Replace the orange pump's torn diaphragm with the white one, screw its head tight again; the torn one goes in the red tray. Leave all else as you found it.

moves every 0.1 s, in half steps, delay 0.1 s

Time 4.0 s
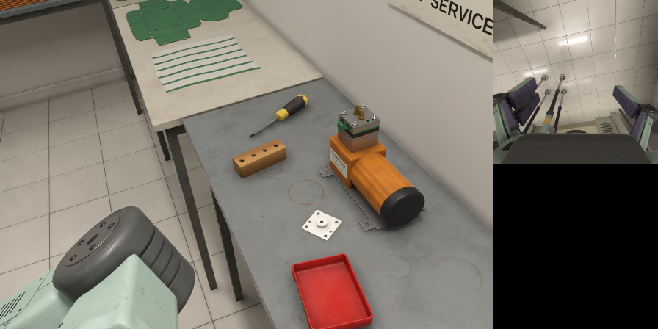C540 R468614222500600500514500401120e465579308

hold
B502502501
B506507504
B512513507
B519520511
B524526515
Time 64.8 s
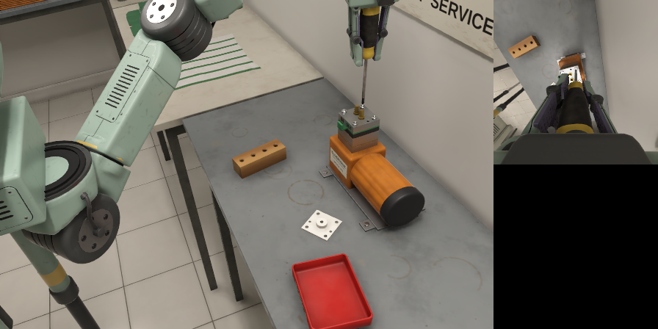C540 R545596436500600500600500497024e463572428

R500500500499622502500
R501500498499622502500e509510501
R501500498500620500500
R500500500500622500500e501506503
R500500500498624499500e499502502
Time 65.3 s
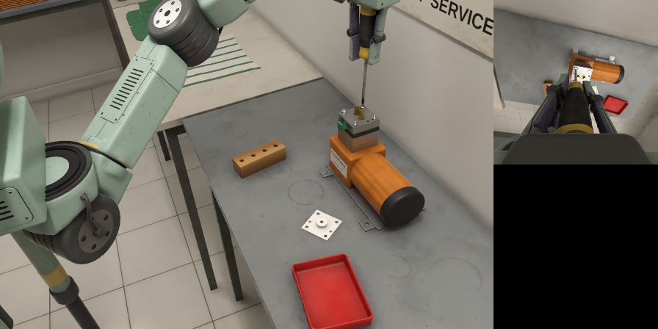C540 R545596436499600500542500409024e465575429

R501498498498622499500e499500502
R500498500500622500500e500500500
R500500500500624500500e500500500
R500500500500624500500e497502501
R498500499500622500500e498502503
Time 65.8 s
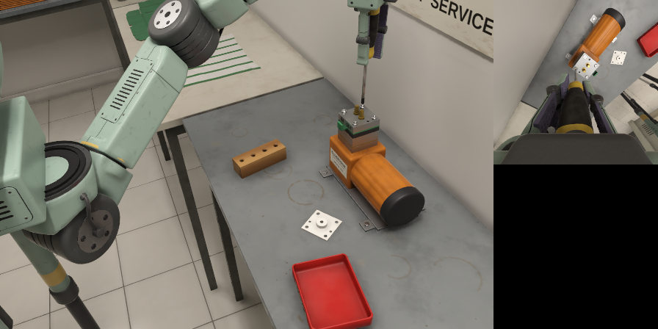C540 R545596436499600500435500424024e465575430

R498500499500620500500e498502503
R500500500498620499500e499500502
R500500500498622499500e497500501
R500498500500624500500e500500500
R500498500500614500500e500500500
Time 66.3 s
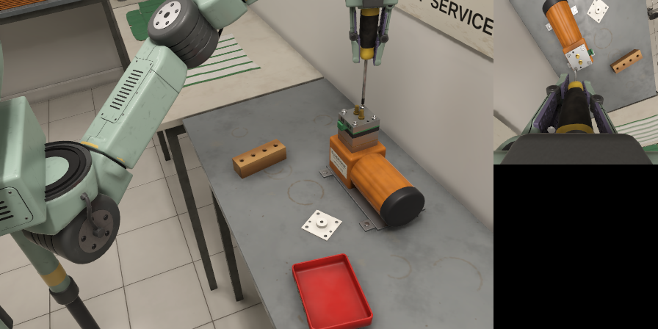C540 R545597436500600500403500524024e465576430

R500500500500572500500
hold
hold
R500498500500500500500
hold
hold
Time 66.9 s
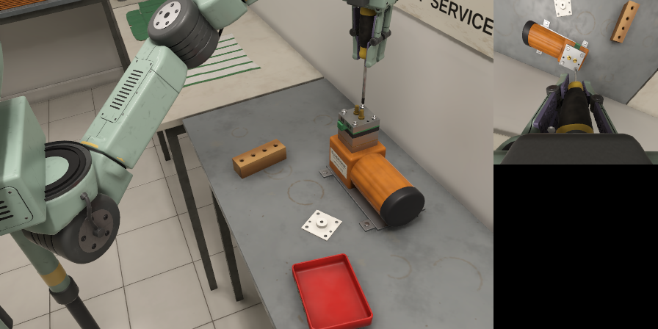C540 R545596436500600500430500571024e465576430

R498510499500514500500
R498520499500520500500
R500516500500492500500
R500510500499452502500e497498501
R502508501499416502500e495492497
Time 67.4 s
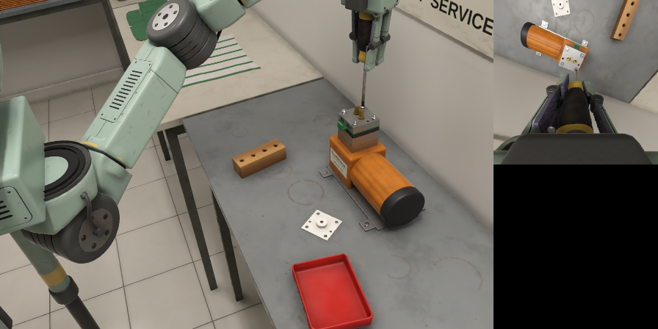C540 R545598436501600500429500571024e464577432

R502508501499392502500e494490494
R502508501499380502500e496492495
R500508500499376502500e496490495
R500508500499374502500e495490497
R502508501499374502500e497490493
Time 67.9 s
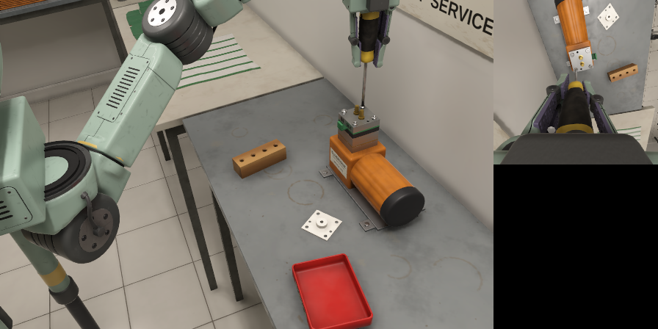C540 R545598436501600500402501478024e463574430

R502508501499376502500e498488492
R500508500499378502500e497488493
R500508500499378502500e496488495
R502508501499374502500e503502499
R502508501499376502500
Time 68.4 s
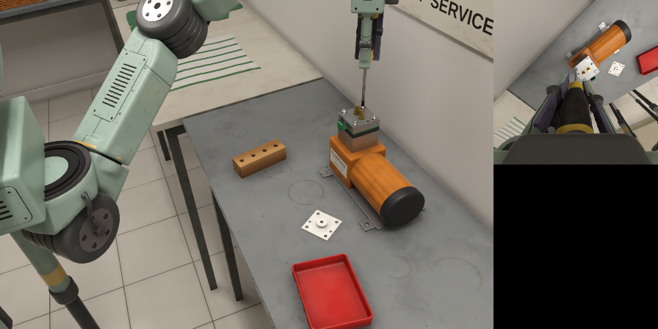C540 R545598436500600500476500403024e462570429

R500508500499374502500
R500508500499378502500
R500508500499376502500
R500508500499374502500
R500508500499376502500e500510507
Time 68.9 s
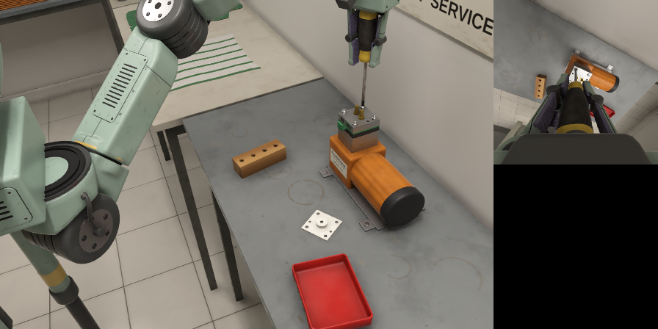C540 R545598436500600500578500438024e462570428

R500508500499378502500e501508505
R500508500499376502500e500506504
R500508500499378502500e500508504
R500506500499388502500e497502501
R500498500
